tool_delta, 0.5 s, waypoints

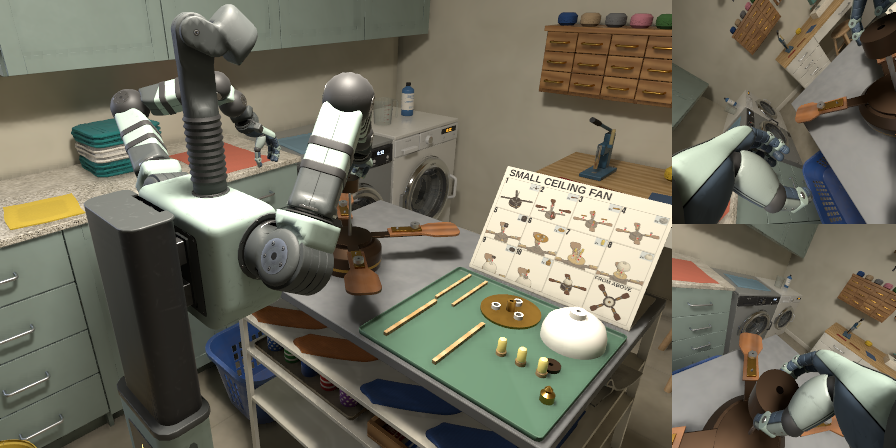R 29 461 1276, -34 92 21, 52 0 85, 47, tips 14 7 105, 20 66 105, 6 66 105, -9 36 47. L -199 430 1367, 0 100 0, -59 0 -81, 48, tips 13 -9 104, 17 -70 106, 4 -70 105, -10 -71 103. Base. Camera 712, -1 42 91, 100 1 0

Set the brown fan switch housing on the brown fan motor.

R493500501500500500485t500521497i499489498m500490498r500500500 L500500500500500500501t500500500i501500499m500499501r500500500 B500500500
